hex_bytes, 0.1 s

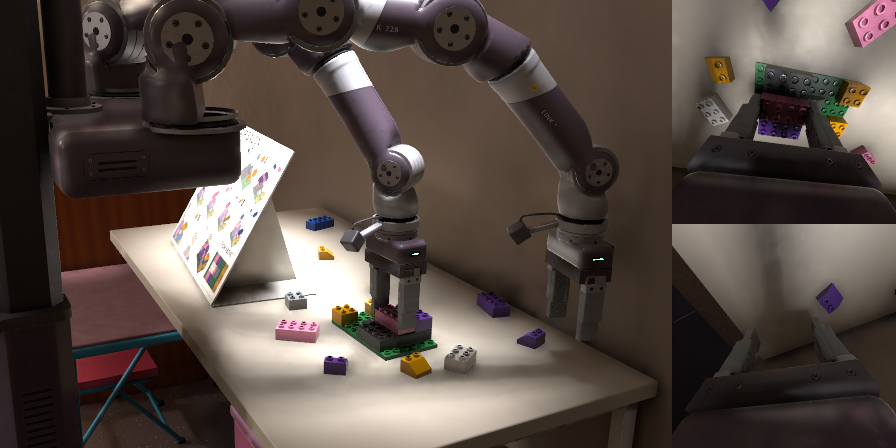R 345 410 974, 0 100 0, -22 0 98, 72. L 95 430 1042, 1 100 0, -50 0 87, 62. Base. Camera 481, 0 27 96, 100 -2 0

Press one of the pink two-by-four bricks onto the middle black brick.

8008008008008008003AB80180181D800800800710800800800
